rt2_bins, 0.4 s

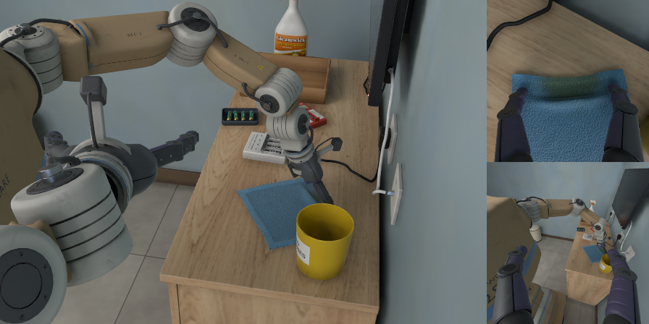R 290 9 1283, -23 92 -33, 97 23 -2, 126, tips 0 -74 146, 0 74 147. L 507 523 816, 34 20 -92, 51 -86 0, 126, tips 0 74 146, 0 -74 146. Camera 512 -476 1633, -14 79 -59, 98 19 1

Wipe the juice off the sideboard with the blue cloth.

0 128 128 128 128 128 128 0 128 128 128 128 128 128 143 137 128 130 126 128 0 128 129 127 128 128 128
